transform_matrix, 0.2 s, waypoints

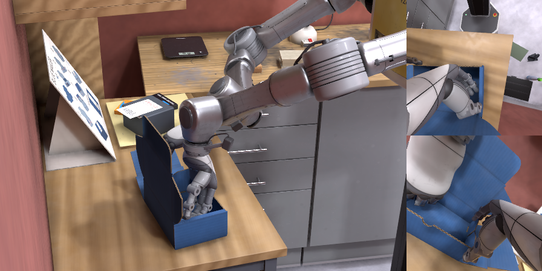R 684 -5 68, 18 2 -98, 97 13 18, 86, tips 10 1 135, 25 96 137, 7 111 134, -11 100 132. L 696 184 68, 50 49 -71, 50 51 70, 25, tips 15 -29 133, 25 -70 135, 7 -71 134, -11 -67 131. Base. Camera 985 1333 911, -23 -85 -47, -96 27 -1
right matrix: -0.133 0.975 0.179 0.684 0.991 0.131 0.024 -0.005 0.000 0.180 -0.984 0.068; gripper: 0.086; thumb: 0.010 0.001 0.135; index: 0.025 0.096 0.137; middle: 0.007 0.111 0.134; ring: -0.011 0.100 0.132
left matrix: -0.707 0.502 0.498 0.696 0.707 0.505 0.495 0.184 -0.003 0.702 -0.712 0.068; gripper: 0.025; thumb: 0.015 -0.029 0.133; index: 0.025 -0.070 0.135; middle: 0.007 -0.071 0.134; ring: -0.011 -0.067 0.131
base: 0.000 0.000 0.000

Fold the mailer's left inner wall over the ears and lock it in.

right matrix: -0.133 0.981 0.142 0.684 0.991 0.131 0.022 -0.006 0.002 0.144 -0.990 0.059; gripper: 0.071; thumb: 0.010 0.010 0.135; index: 0.025 0.097 0.136; middle: 0.007 0.103 0.136
left matrix: -0.707 0.509 0.491 0.697 0.707 0.507 0.494 0.186 0.002 0.696 -0.718 0.066; gripper: 0.022; thumb: 0.015 -0.031 0.133; index: 0.025 -0.069 0.134; middle: 0.007 -0.070 0.134
